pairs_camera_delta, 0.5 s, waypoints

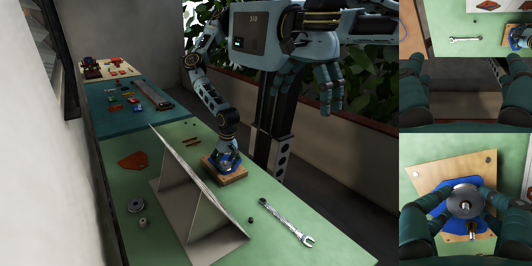R 109 133 888, 2 86 51, -94 18 -27, 34, tips 19 -25 130, 19 26 131, -19 27 131, -19 -26 131. L 226 -77 458, 2 86 50, -48 -43 76, 112, tips 19 66 131, 19 -66 131, -19 -66 131, -19 66 131. Base. Camera 620, -2 -86 -50

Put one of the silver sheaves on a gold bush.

R: position x=+0 y=+3 z=+1 rotation rx=-0.1 ry=+0.0 rz=+0.0 grip=-15 thumb thumb_x=-1 thumb_y=+8 thumb_z=-2 index index_x=+1 index_y=-14 index_z=-4 middle middle_x=+1 middle_y=-15 middle_z=-4 ring ring_x=+1 ring_y=+15 ring_z=-5 | L: position x=+0 y=+0 z=+0 | base forward=+0 left=+0 turn_left=+0.0
